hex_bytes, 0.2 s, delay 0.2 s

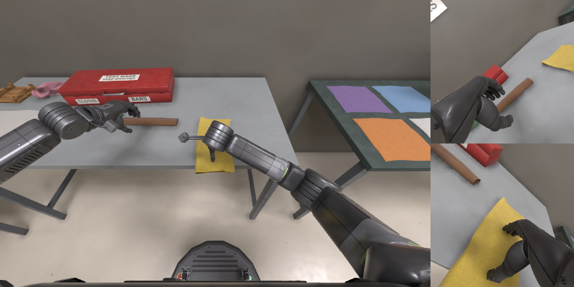R -7 523 408, 0 100 2, 0 -2 100, 96, tips 16 -8 123, 21 106 124, 4 107 125, -13 106 122, -28 104 102. L -310 416 449, 9 94 33, -24 34 -91, 50, tips 15 -14 124, 21 -79 125, 4 -79 125, -12 -80 122, -28 -82 109. Base. Head 0 49. Camera 1397, 0 77 64, 100 0 0

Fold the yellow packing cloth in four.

80978474D75B7FE7CB0007EF7D380680080080080080C7FF8008008008008008008008008008008008007A6800800800800800800800800800800800800800800800800800800800800
